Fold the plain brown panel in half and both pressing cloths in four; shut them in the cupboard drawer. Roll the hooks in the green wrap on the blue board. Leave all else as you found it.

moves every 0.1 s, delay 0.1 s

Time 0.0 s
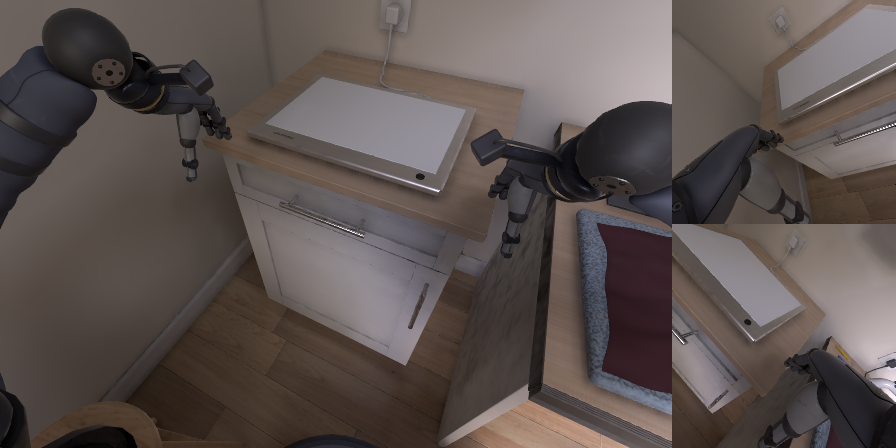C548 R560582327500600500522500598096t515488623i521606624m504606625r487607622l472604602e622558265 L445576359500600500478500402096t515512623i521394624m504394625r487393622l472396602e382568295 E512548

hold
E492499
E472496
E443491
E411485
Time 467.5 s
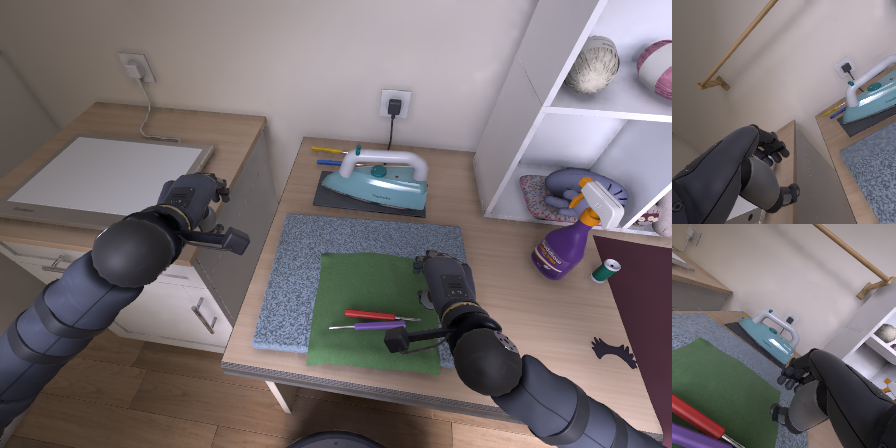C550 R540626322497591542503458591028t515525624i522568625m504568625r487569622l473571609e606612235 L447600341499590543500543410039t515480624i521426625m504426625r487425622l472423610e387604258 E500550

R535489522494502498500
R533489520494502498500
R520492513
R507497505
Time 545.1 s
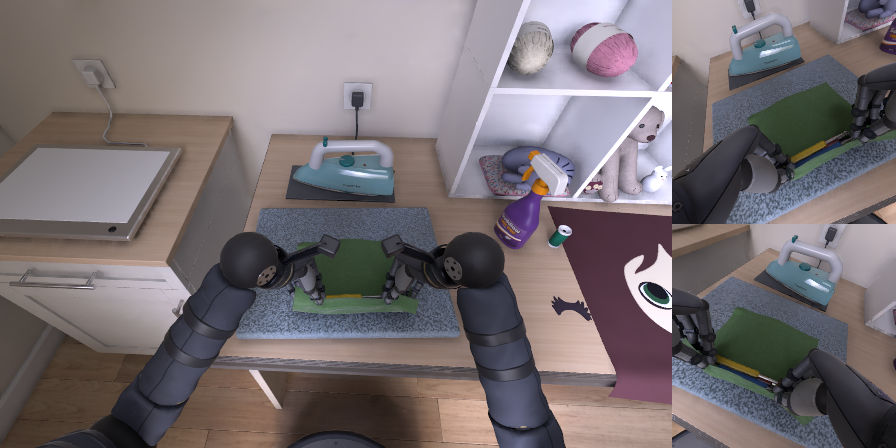C550 R524633318467590471501530595000t515543625i521552626m504550626r487547622l472549609e566628246 L490633318533590471499469405000t516458625i522449626m503450626r487453622l473451609e425625257 E500550

R500502513485500500500e510488535 L500503513485500500500t500489496e498486531
R500504509487500500500e511489527 L500504510488500500500e501489523
R500506508488500500500e510489523 L500505508488500500500e500490519
R501506509490501500500e509489520 L501505509489500500500e498489519
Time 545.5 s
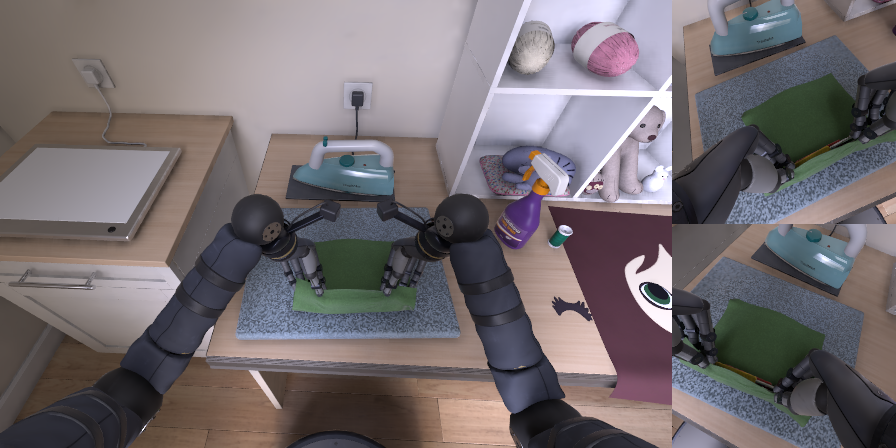C550 R524634323467581452500551586000t515543625i521553626m504550627r487547622l472549609e570623261 L490634323532582452499450414000t515458625i522449626m503450626r487453622l473451609e425619270 E500550

R501503506494500500500e506493512 L500504506493500500500e498492512
R500501502498500500500
hold
hold
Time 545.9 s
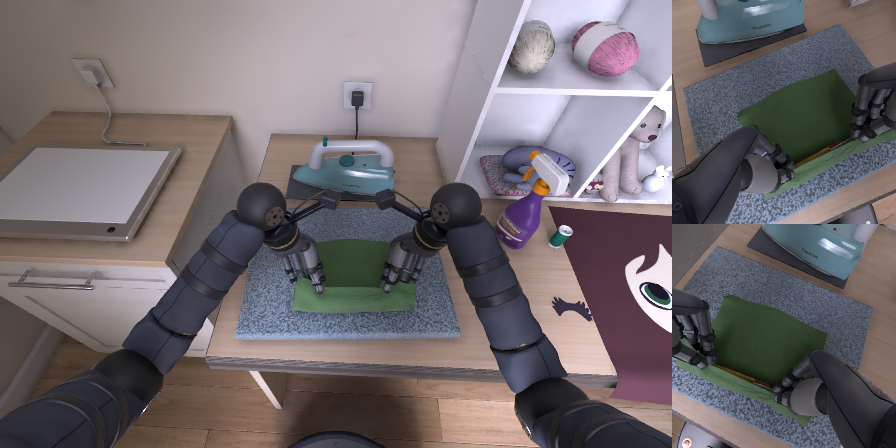C550 R524636325467577446501557582000t515543625i521553626m504550627r487547622l472549609e572620267 L490636324532577445499442419000t515458625i522449626m503450626r487453622l473451609e425616275 E500550

hold
R500500501499500500500 L500500501
R500500503497500500500e502497507 L500500503498500500500
R501500505495500500500e503494512 L500500506495500500500e499493512
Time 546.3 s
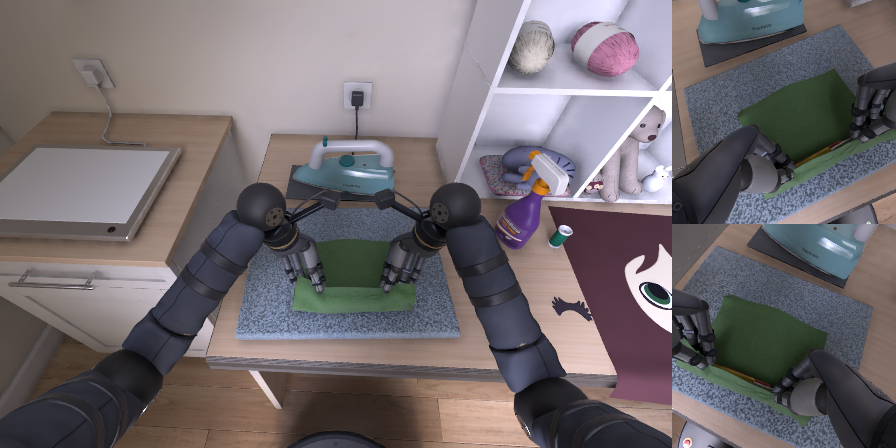C550 R524635325467577445501558581000t515543625i521553626m504550627r487547622l472549609e572620267 L490636325532577445499442419000t515458625i522449626m503450626r487453622l473451609e425616275 E500550

R501501507493500500500e503492514 L500501507493500501500e498489515
R500501507493500500500i499492497e503491514 L500501507493500501500e499490514
R500500506496500500500t500507497i499494498m500497498r500502500l500502500e505493510 L500500505t500493497i499506498m501501498r500497500l499498500e498492509
R501499503t500502498i499497498m500500498r500504500l499505500e506495506 L500499503t500498499i499501499m501498499r500495500l499495500e496494506
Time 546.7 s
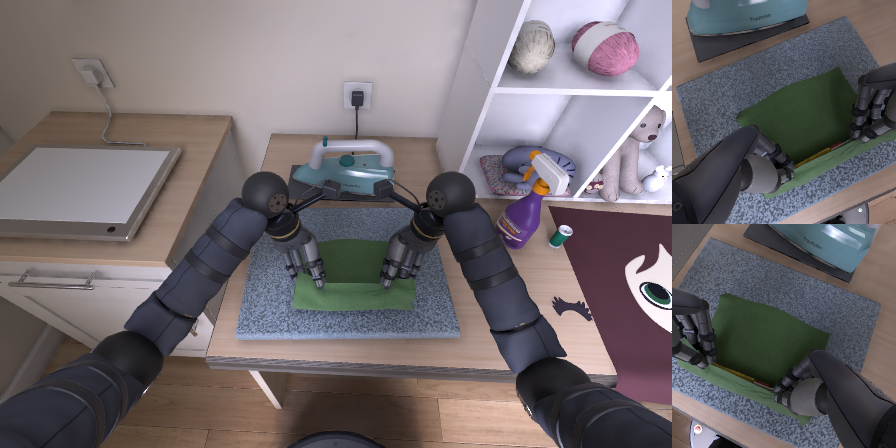C550 R524636327467572438501566576000t515543625i522553627m504550627r487547622l472549609e574617272 L490636327532572438499435424000t515458625i522449626m503450626r487453622l473451609e425613280 E500550

R501499502t500492500i500507500m500508499r500511500l500509500e507496504 L500499502500500500500t499507499i499492500m500491499r500488500l499491500e494494505
R500499502t500497500i500501499m500504499r500505500l500505500e507496504 L500499502t500502500i499495500m500496500r500494500l499495500e495495504
R500499503t500490500i500508499m500510500r500508499l500508500e507495504 Lt501509499i500486499m500491500r500492500l500492500e497497503
R500500503t500496500i500502499m500503500r500504500l500505500e507495504 L500499503t500504500i500495499m500497500r500496500
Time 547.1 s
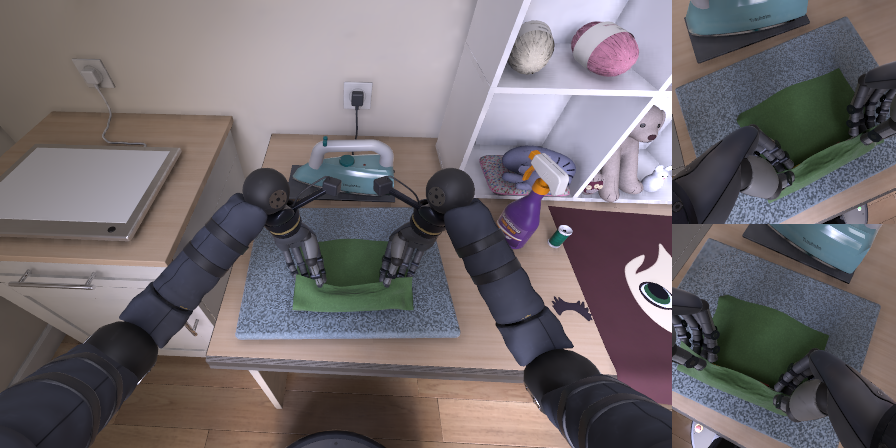C550 R524635328467571438501566575002t515538625i521556626m504556625r487556622l472557609e576615275 L490635328532572438499435424003t515462624i521444626m504444625r487444622l472443609e423610283 E500550

R500499505501500500500t500493500i500507500m500507500r500508500l500507500e507495504 L500499506501500500500t500507500i500494500m500493500r500493500l500493500
R500498508503500500500t500497500i500503500m500503500r500505500e507494505 L501498509503500499500r500495500l501494500
R501497511504500500500t500495500i500505500m500505500r500506500l500506500e507493506 L501498510504500500500t500505500i500496500m500495500r500495500l500494500
R501497510504500500500r500503500l500504500e507494505 L500497509504500500500m500497500r500496500
